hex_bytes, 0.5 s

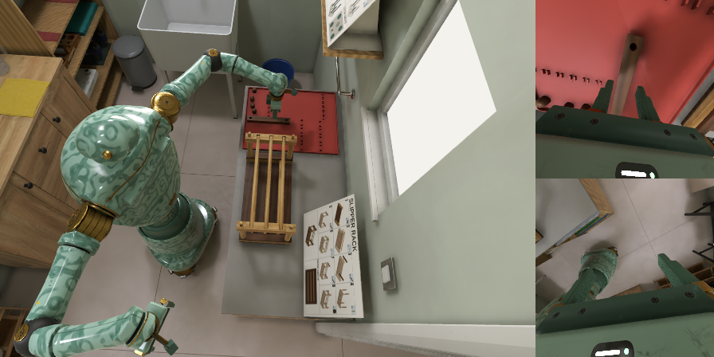R -278 987 -11, 0 100 0, -35 0 -94, 110. L 77 1218 940, 0 100 0, -5 0 -100, 39. Base. Camera 1297, 3 90 43, 100 -3 0

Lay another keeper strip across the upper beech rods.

8008008008008008000007F880A92A8157E97FFA43800800800
